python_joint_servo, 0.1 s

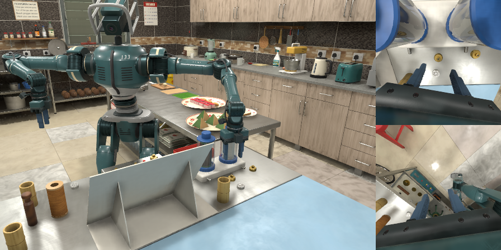R joints 110 81 -120 136 -96 81 137, 302 -301 201, 0 0 -100, -99 -15 0, 47. L joints 96 80 -121 75 -83 66 17, 391 585 118, 0 0 -100, -41 91 0, 59. Torso joints 452. Base. Camera 1472 484 648, -94 -8 -34, -9 100 0
right.servo_j([1.911, 1.409, -2.089, 2.380, -1.670, 1.408, 2.390])
right.gripper.move(0.047)
left.servo_j([1.680, 1.401, -2.110, 1.315, -1.441, 1.159, 0.302])
left.gripper.move(0.059)
torso.move(0.452)
base.move(0.000, 0.000, 0.000)

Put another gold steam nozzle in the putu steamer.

left.servo_j([1.677, 1.403, -2.111, 1.318, -1.441, 1.153, 0.301])
